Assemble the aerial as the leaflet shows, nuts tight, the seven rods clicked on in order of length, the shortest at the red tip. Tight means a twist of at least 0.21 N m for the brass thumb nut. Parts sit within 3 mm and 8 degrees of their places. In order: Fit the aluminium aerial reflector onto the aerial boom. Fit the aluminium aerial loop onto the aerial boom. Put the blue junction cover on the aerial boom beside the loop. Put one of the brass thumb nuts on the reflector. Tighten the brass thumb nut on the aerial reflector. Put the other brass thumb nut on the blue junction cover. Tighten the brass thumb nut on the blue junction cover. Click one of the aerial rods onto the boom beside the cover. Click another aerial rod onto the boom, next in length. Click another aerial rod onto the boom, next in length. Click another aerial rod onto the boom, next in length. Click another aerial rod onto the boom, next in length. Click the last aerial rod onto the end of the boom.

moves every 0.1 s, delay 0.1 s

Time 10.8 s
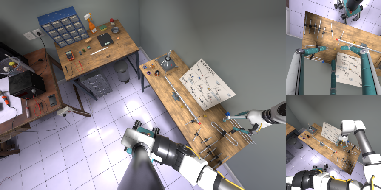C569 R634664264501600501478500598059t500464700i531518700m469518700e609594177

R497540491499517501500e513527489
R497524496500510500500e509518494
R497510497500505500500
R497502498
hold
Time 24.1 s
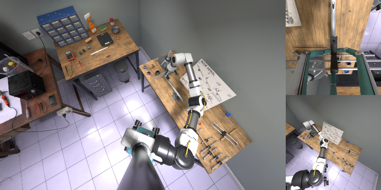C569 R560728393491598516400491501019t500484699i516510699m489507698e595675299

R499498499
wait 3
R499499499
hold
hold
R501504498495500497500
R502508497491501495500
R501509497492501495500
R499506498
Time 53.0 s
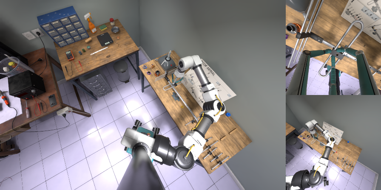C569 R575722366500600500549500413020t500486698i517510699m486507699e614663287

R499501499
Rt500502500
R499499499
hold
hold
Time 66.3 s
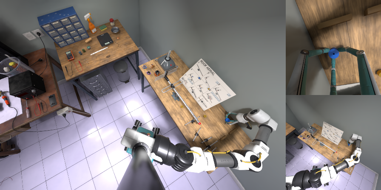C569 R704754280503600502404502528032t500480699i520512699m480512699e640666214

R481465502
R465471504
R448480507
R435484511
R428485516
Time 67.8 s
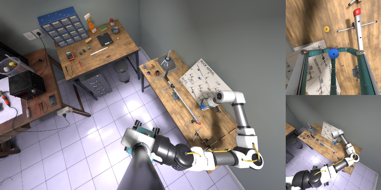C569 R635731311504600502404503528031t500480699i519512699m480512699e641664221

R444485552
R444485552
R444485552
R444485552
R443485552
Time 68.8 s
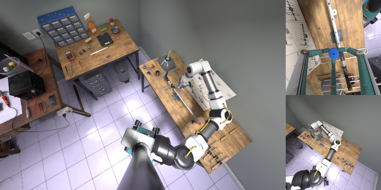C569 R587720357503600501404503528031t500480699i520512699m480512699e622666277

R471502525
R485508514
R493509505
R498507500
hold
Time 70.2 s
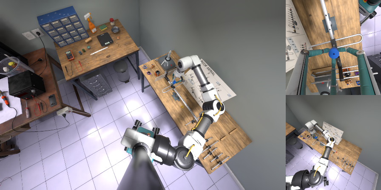C569 R576722367503600502404502528031t500480699i520512699m480512699e613663288

R504508484t500514496i479486492m522488492
R502506491500500501500
R499504497
R498504500
R498504500
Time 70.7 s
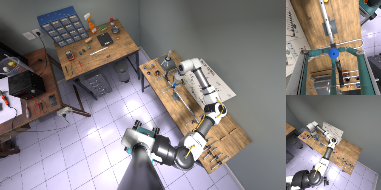C569 R577725363502600502404502527031t500480699i520511699m481512699e616666284

R499504500
R499504499
R499505499
hold
Ri478488492m520488493
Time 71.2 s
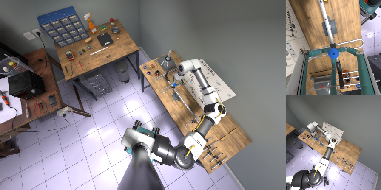C569 R577726364502600502404501527031t500479699i520511699m481512699e617666284

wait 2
R500503498
R500502498
R501501498
R501502499
R501502500
R500502501
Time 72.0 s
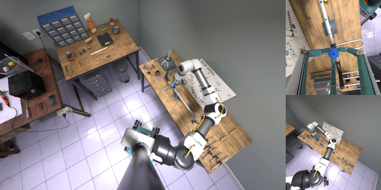C569 R577726363502600502404501527031t500479699i520511699m481511699e617666284

R499502502
R498502502
R497502501
R496502500
hold
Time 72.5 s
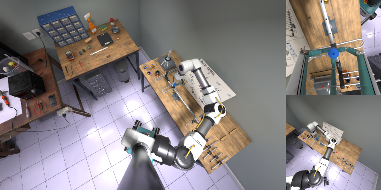C569 R577726364502600502404501527031t500479699i520511699m481511699e616666285

R496502499
R497502498
R498500497
R500498496
hold
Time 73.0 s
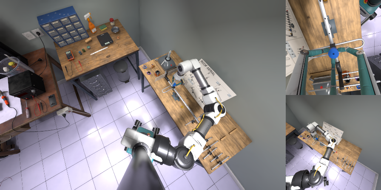C569 R576727363502600502404502527031t500479699i519511699m480511699e616666284

R501499497i481487492m522489492
hold
R500499498
R500499499
R500500499
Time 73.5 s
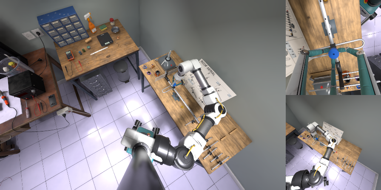C569 R577727363502600502404501527031t500480699i519512699m479512699e617667283

R499501499
R499501499i480485492m523489492
hold
hold
hold
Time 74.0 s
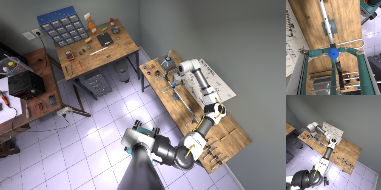C569 R577727363502600502404501527031t500480699i519511699m480512699e617667283

R499506499
R499512499
R499516498
R499513498
R500508498
hold
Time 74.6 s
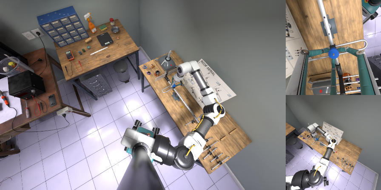C569 R577732363502600502404501527031t500480699i519511699m480512699e617669283

R500501499
hold
Ri480486492m523487491
Rt500510497i485490495m517490494
Rt500503499i495496498m506497498
Rt500499500i501500500m500501500
Rt500499500i501500500m499501500
Rt500498500i501501500m499501500
Rt500498500i502501500m498501500
Rt500494500i505503500m495502500
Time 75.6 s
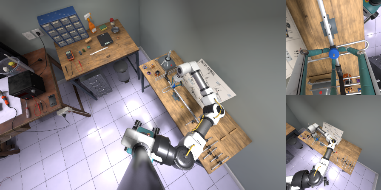C569 R577733363502600502404501527036t500477699i522513699m478514699e617669283

Rt500493500m494502500
Ri503501500m494502500
Rm496501501
R498496499m500500501
R499482498m502499500
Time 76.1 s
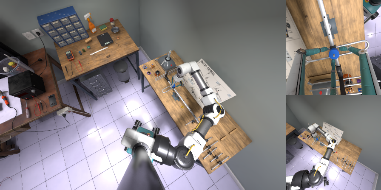C569 R577733363502600502404501527049t500470699i526515699m471516699e616669283

R501467496t500500501
R510465489500499500500
R520475479499498500500
R534491466499497500500
R545502456499495500500
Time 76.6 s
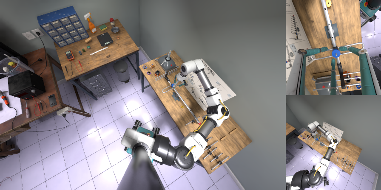C569 R582723358502600502403502526048t500470700i526515699m473515699e620665280

R551509449499495500500
R553511446499495501500
R553512446499495501500
R554512446499494501500
R554511447499494500500
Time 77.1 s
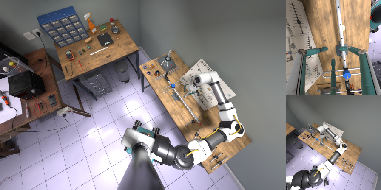C569 R605727336501600501402501518048t500470700i526515699m473515699e634666256

R554511447499494500500
R553511446499495500500
R553511446499495500500
R553511446499495500500
R553511447499495500500
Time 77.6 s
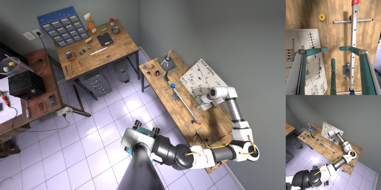C569 R629733313501600501400500509048t500470700i526515699m473515699e641664227

R551511449500495501500
R547511453500495500500
R535515464
R523518476499498500500
R511518488499499500500
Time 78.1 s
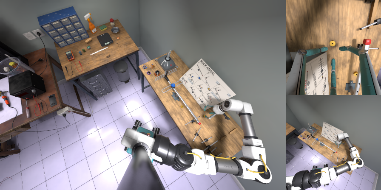C569 R649739293500600500400500503048t500470700i526515699m473515699e640659205

R504513495
R500507499
R499503500
R498501500
hold
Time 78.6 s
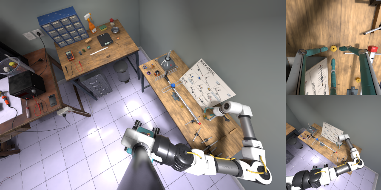C569 R651744291500600500400500502048t500470700i526515699m473515699e640659203

hold
hold
R499510497t500502499i498499500m502499500
R499520496t500504499i496498499m504498499
R499524496t500509498i489494498m510494498
R499519498t500501500i498499500m501499500
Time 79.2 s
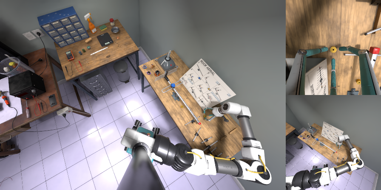C569 R651748290500600499400500502044t500472699i525514699m475514699e640660203

R499512499t500497501i503502501m498501501
R499506499
R499503500
hold
hold
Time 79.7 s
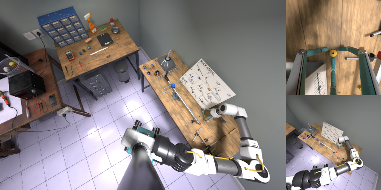C569 R652754290500600499400500502043t500472700i524514699m476513699e640661204

hold
R499501499
R499504499
R499504499
hold
hold
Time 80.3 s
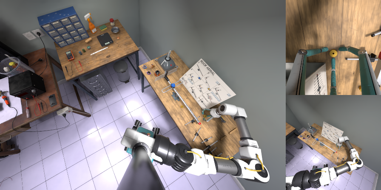C569 R652755290500600500400500502043t500472699i524514699m476514699e640661204

R499499500t500504500i497498500m503498500
R499496499
R499495499t500505500i496498500
R498495499t500505500i497498500m503498500
Rt500504500i497498500m503498500
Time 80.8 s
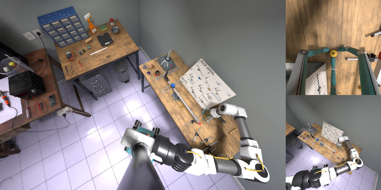C569 R652754290500600499400500502036t500476699i521512699m479512699e640661204

Rt500505500i497498500m503498500
Rt500504500i497498500m503499500
Rt500505500i497498500m503499500
Rt500501500i497498500
Rt500502499
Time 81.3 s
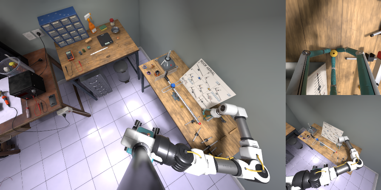C569 R652754290500600500400500502025t500483700i517510699m483510699e640661204

Rt500508497i490494497m510494497
R499496500t500515495i482490493m517490493
R498484501500499500500
R496471503500496500500m516490494
R488466510500489500500i483490493m517490494
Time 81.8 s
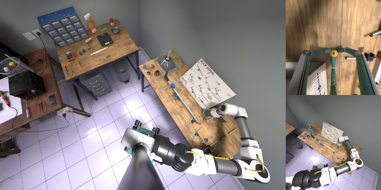C569 R651753290500600500400500502022t500485699i516509699m484509699e640661204

R480470519500480500500i482489493e502499513
R468477533500468500500t500514495m517489493e503505526
R459481543500457500500m518489493e503509539
R451483550500449500500i481489492e502513550
R448483553500446500500e500511555
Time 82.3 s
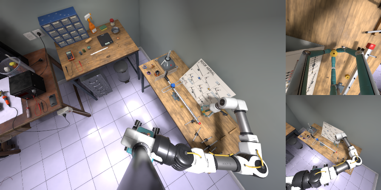C569 R642741301500600500406500466022t500485698i516509699m484509699e641662212

R447482554500445500500t500514495m519488492
R447481554500444500500
R447482554501444500500
R447482554501444500500
R447482554501444500500
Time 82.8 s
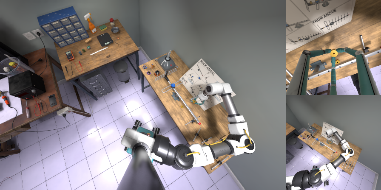C569 R619734324500600499464499407022t500485698i516509699m484509699e639665238

R446482554501444499500
R446482555501444499500
R447481554501444500500
R447482554500444500500
R447482554501444500500
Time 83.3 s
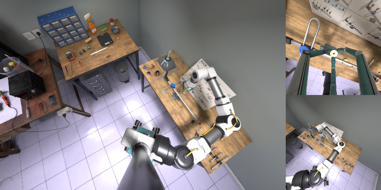C569 R596726349500600500548500412022t500485698i516509699m484509699e629664267

R447482554501445500500
R449483552501446500500
R455488545501452500500
R463495537501460500500
R474507525501472500500
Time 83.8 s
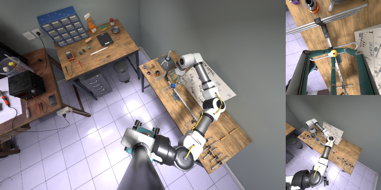C569 R575719372500600499597500476022t500485698i516509699m484509699e610659291

R484517515501483500500
R492520506501492500500
R497515502
R499508500
R499504499
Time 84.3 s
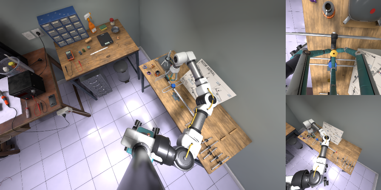C569 R568725379500600500600500504022t500485698i516509699m484509699e602660297

hold
hold
Rt500513496i480488492m520489492
hold
hold
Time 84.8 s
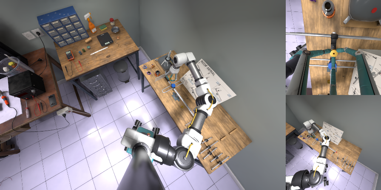C569 R568727379500600500600500503022t500485698i516509699m484509699e603661297

R494501504500500499500
R491504508500500498500
R491505508
R494505504
R498504500
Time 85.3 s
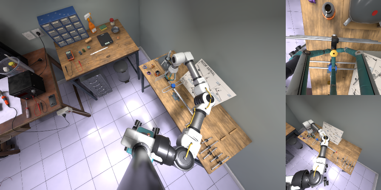C569 R566728382501600500600499503022t500485698i516509699m484509699e599661299

R499504499
R499504499
R499504499
R499503499
R499503499
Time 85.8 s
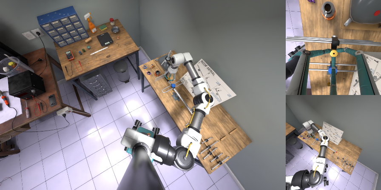C569 R566730382501600500600499503022t500485698i516509699m485509699e599662299

hold
hold
hold
R499501499
R499503499502503501500
R501502497511517509500
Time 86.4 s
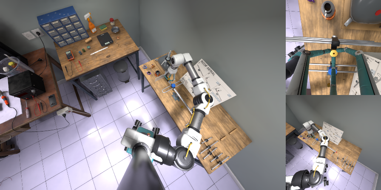C569 R566732382501600500600499503022t500485699i516509699m485509699e599663299

R502500494520534517500
R503499494517551519500i479489491m519487492
R501498497506560517500
R499498501496564515500i477493491m515489494
R498498502493565515500
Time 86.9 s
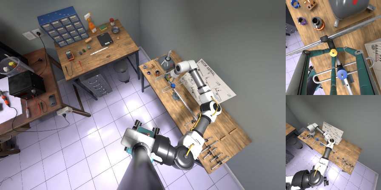C569 R566732382488597521586521453022t500483699i517507699m486508697e612670287

R499498501493566515500
R499498501492566515500t500516495i481491493m518489494
R499498500492566515500
R499498500492566515500t500515495m520488493
R500499499492566515500
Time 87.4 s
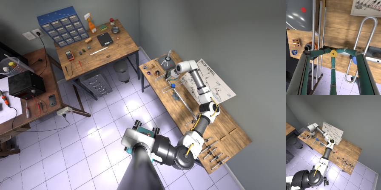C569 R566732383488597521500522402022t500484699i515509698m483509699e612673287

R500499500492566515500t500514495i481489493m520486491
R500499500492566515500
R500499499492566515500
R500500499492566515500
R500500499492566515500
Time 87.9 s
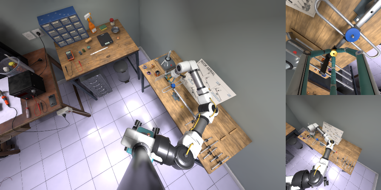C569 R567732383488597521414500449022t500485699i515509698m484510699e611676287

R500500499492566515500
R499501498492566514500
R499502498492566515500i476490491m512491496
R499503498492562514500
R499503499494543510500
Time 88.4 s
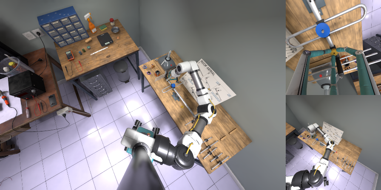C569 R567732382488597523414478546019t500485699i517508699m488507697e611679286

hold
hold
R499503500499501500500
hold
R499504500499500500500
